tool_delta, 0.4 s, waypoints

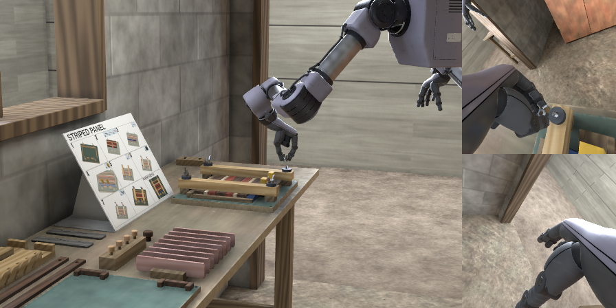R 774 360 2707, 0 100 0, -38 0 93, 96, tips 15 -12 123, 26 105 124, 5 106 125, -16 106 122, -40 102 103. L 187 483 2315, 0 100 0, -93 0 -38, 10, tips 14 -33 124, 21 -57 125, 5 -57 126, -12 -43 56, -28 -40 51. Base. Camera 597, 0 20 98, 100 -1 0

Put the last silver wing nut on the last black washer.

R500500500t500500500i500500500r500500500 L512499508500500500490t501486496i500506498m500509496r500500500l500500500 B500500500
